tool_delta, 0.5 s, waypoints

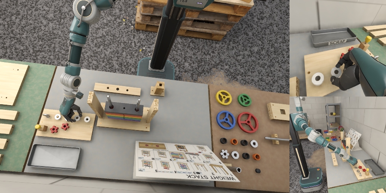R -284 885 186, 33 89 -33, -70 0 -71, 14, tips 16 26 124, 15 66 125, 6 44 66, -10 40 59, -21 40 53. Base. Camera 933, 10 93 34, 99 -10 0

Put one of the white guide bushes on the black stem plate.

R528483451501499498486t501519494i503481494m500501497r500501498l500502498 B500500500
